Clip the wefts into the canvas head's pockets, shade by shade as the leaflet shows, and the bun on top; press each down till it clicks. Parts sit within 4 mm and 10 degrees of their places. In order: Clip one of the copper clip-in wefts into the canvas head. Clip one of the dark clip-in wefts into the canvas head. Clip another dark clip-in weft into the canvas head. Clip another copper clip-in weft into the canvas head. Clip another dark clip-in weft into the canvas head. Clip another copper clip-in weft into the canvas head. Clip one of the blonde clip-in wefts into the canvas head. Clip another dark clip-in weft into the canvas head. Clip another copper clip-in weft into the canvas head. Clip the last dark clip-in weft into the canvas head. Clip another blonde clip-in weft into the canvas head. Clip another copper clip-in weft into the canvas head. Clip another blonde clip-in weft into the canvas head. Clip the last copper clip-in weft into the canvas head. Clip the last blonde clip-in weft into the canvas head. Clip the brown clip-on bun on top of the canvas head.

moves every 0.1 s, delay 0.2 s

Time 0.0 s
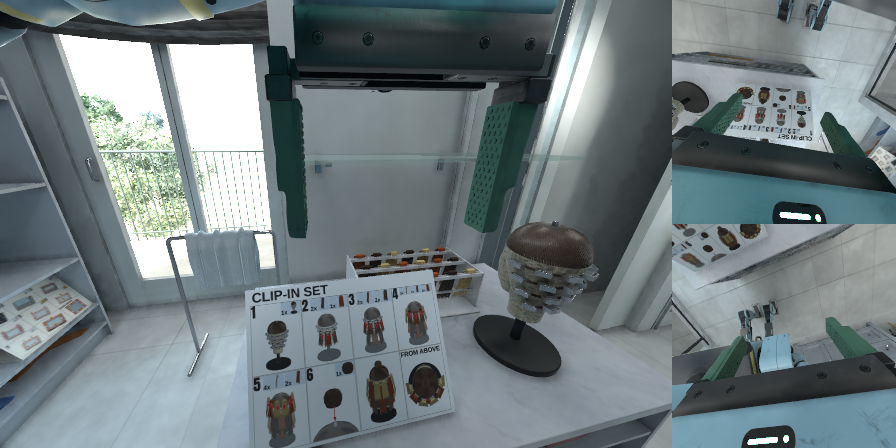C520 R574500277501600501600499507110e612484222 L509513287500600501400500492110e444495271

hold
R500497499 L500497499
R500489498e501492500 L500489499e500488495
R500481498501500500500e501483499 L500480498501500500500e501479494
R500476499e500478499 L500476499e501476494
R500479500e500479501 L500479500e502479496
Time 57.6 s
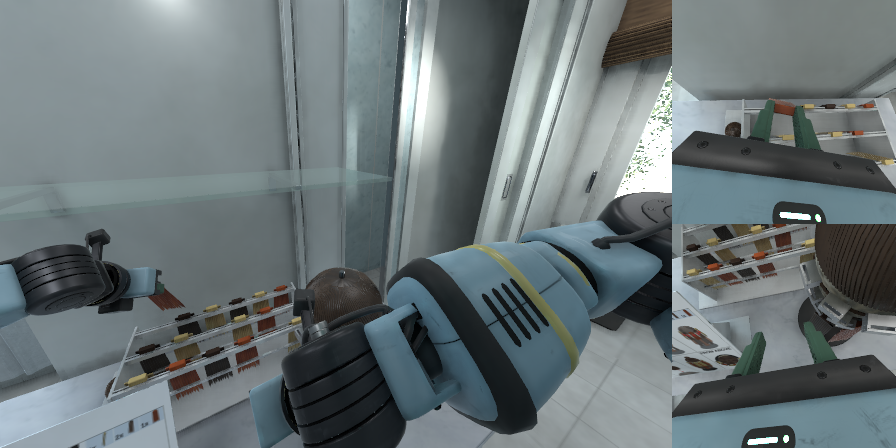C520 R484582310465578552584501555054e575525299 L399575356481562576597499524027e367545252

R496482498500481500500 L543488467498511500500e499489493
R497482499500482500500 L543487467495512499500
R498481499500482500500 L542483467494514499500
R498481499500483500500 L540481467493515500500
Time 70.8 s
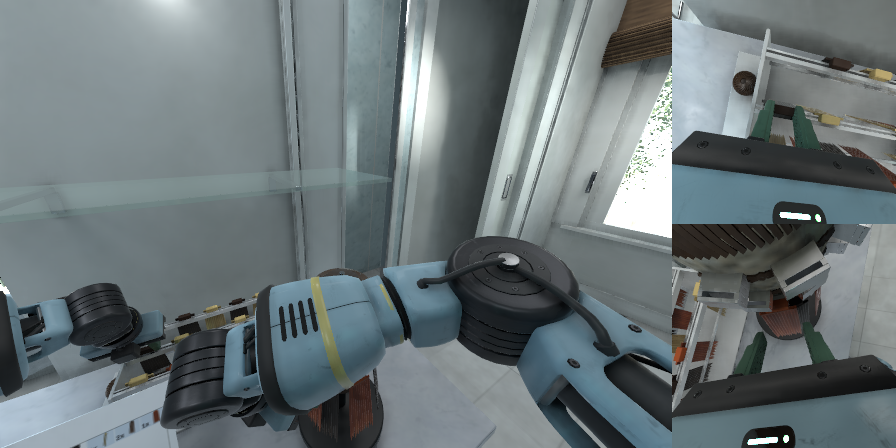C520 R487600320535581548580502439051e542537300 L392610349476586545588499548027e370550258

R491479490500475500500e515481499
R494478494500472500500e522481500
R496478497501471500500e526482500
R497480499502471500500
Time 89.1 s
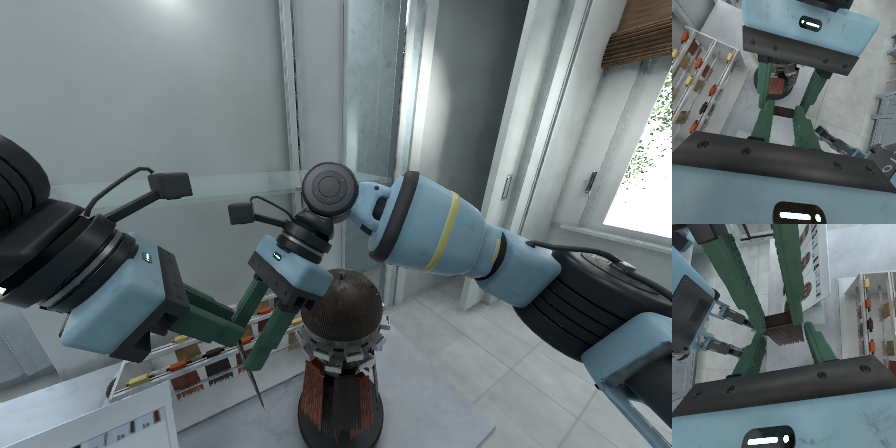C520 R473558304451577460437500578048e569541304 L471549303547579540564500423027e375526257

hold
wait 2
L500500501500500500515
L500500501500500500512
hold
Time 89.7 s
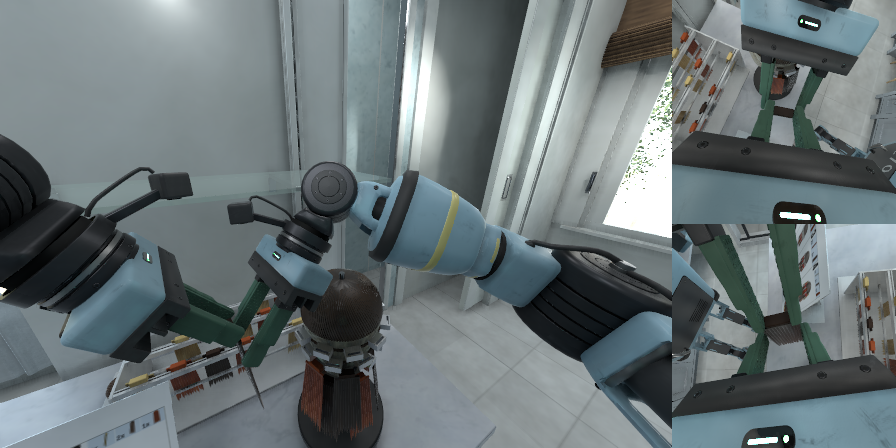C520 R473558304451577460437500578045e568541304 L471549303547579540564500423027e375525257

hold
R502502502e504496499 L498497498
R506505504e505499500 L495493497
R512508506500501500500 L490489498500497500500e496496491
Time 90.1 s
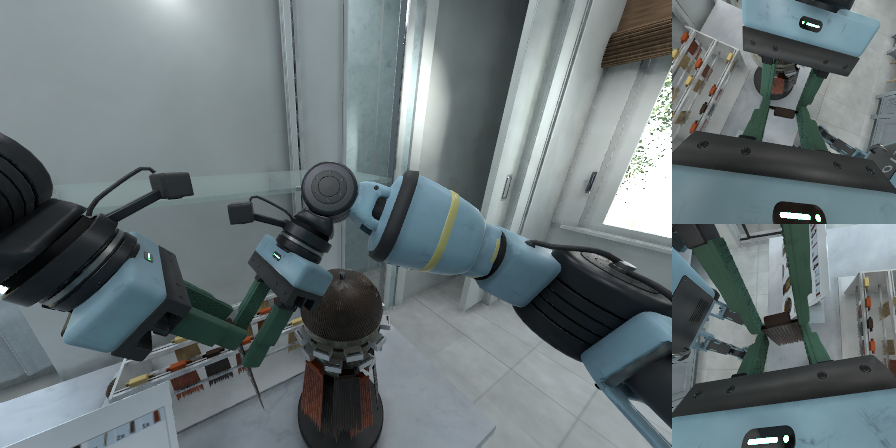C520 R473558304451577460437500578045e569540304 L471549304547579540564500423039e375525257

R520512508501504500500 L484489502499493500500e495495489
R524512506501507499500 L479493510499489501500
R523512502501510498500 L478501518500486500500
R519510498501513497500 L479512527501484499500
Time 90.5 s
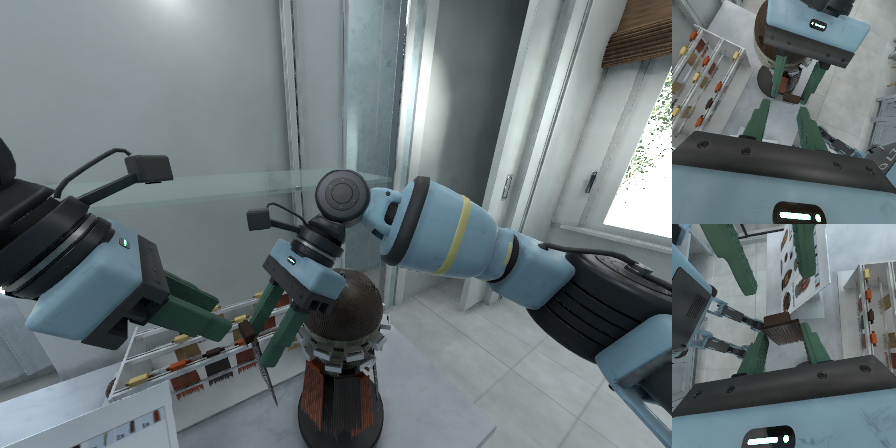C520 R478561307450577462439500579045e575542303 L467545303545579542568500426039e373524254

R515507496502516496500 L482524534503484498500
R513507494502518496500 L486534540505484497500e499512505
R511507493502518496500 L489540543506485496500
R509508494501518496500 L489543544508485496500
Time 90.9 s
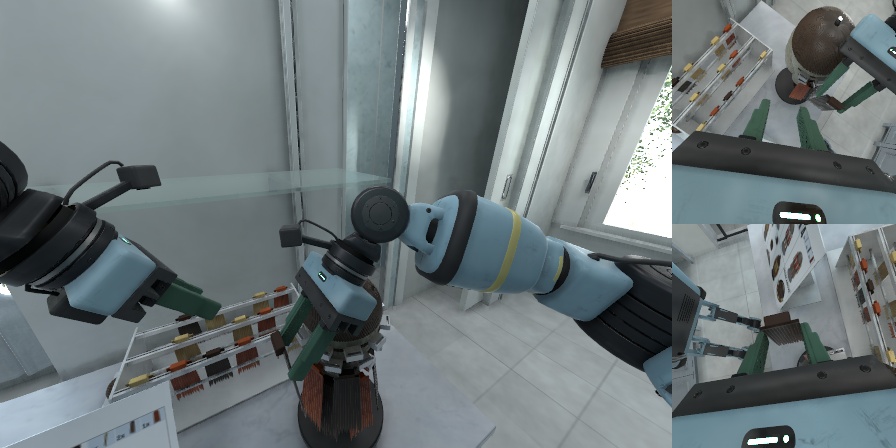C520 R486566306446580474456500590045e587542301 L457550314536578552583499444039e371527253

R508508495501519496500e513487493 L487545544508484497500
R508510495500518496500e512487493 L486542543507482498500
R510512496500518496500e511488493 L486538543504479499500
R511515498500518496500 L488532543500477500500
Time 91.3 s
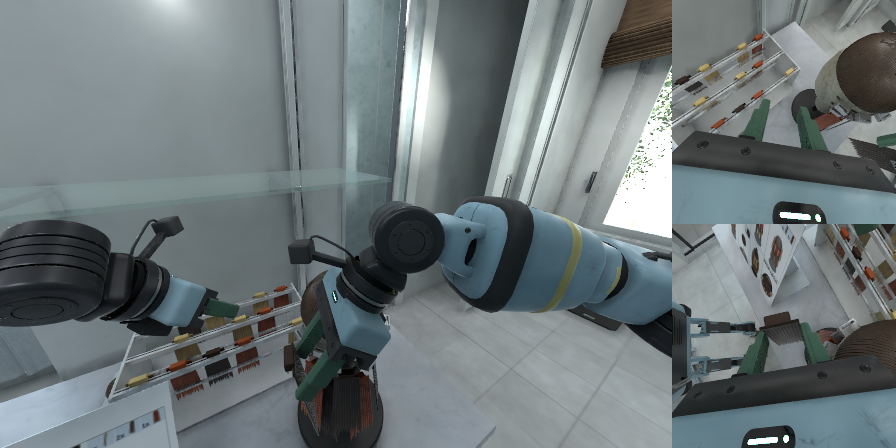C520 R491569304446584491483500598045e594538298 L452568333526570566593499464039e372535258

R513517500500519496500 L492526542494475501500
R516520501500518497500 L498522539490474500500
R521523503499518498500 L506520537487474499500
R527525507499517500500 L512519533487476498500
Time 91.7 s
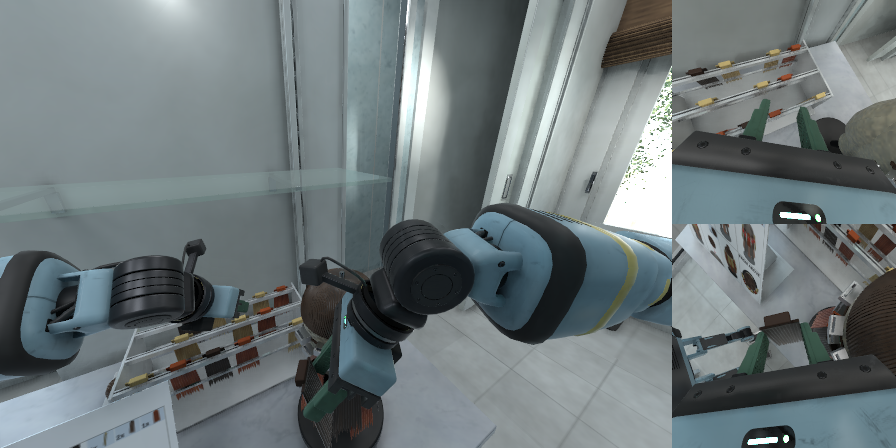C520 R495575303451587505510500599045e599534295 L446582352503571570600499497039e381540270

R535527510500516501500e530512485 L516520530488478497500
R540525513502513503500e538516479 L515522526491482498500
R543521515503510505500e544519472 L511522523495487498500
R540517517503508506500 L506522519498491499500e530510512
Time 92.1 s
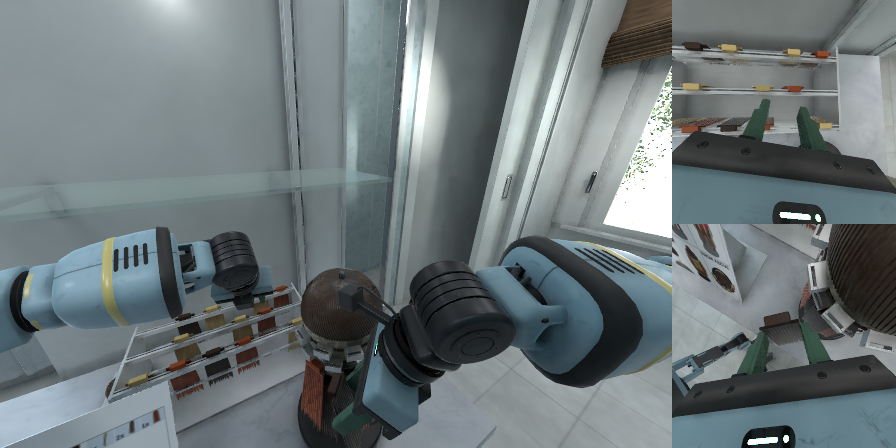C520 R507586305454587517536501593045e608537290 L450591367483583553595498533039e403542286

R534514518502508506500 L502522516499494500500e523511508
R524511520502509504500 L500516513500497500500
R514512522502510503500 L498514507
R503510523502509502500 L498505504
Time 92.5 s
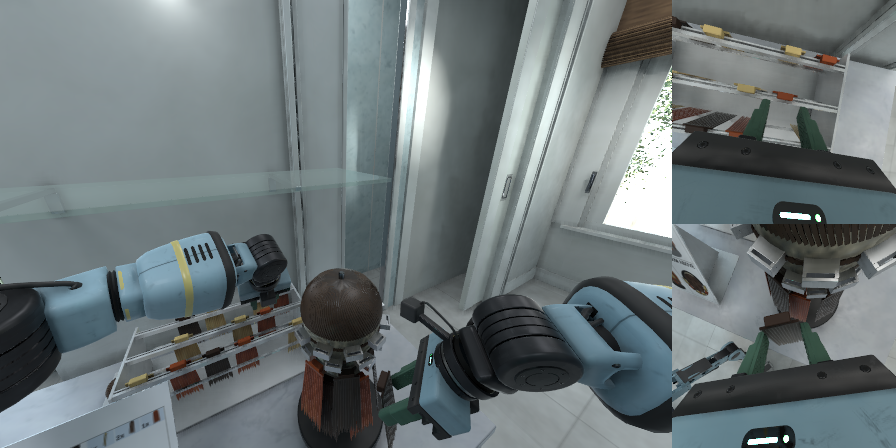C520 R524594313450582527548500588045e625545278 L453600376477586545588499547039e417547292

R495509520501508501500
R493506516500506500500
R494503510500503500500
R496500505 L500500500
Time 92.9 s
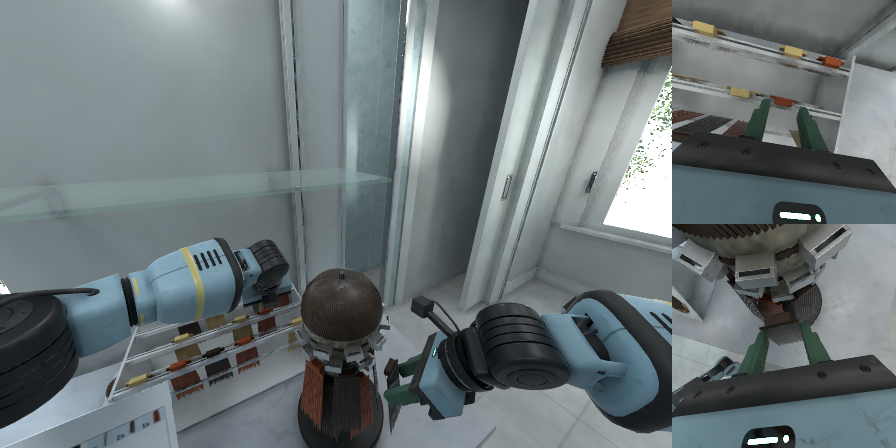C520 R526599322451580535560501580045e625549278 L452604378477586545588499548039e419549292

hold
R499500500
hold
hold
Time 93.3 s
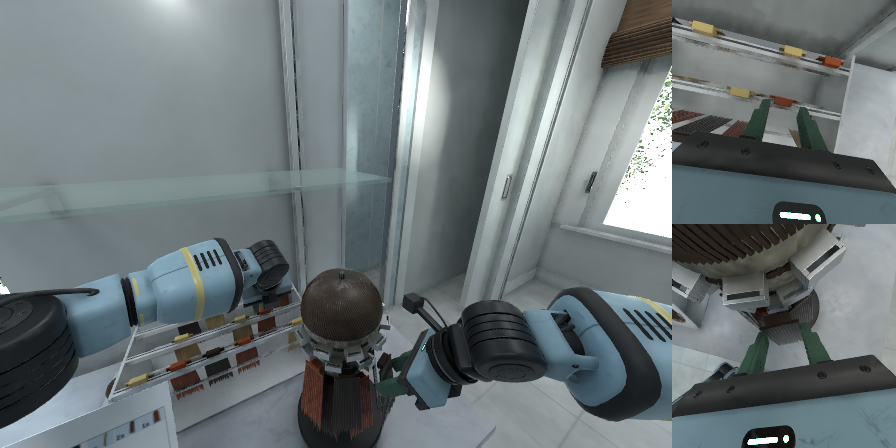C520 R524599325452580537562501579045e623549281 L452604378477586545588499548039e419549292

hold
R499500501 L500501500
R498500502 L499503501
R496500503 L499505503
R496500504 L499505503
R496500504 L499505502
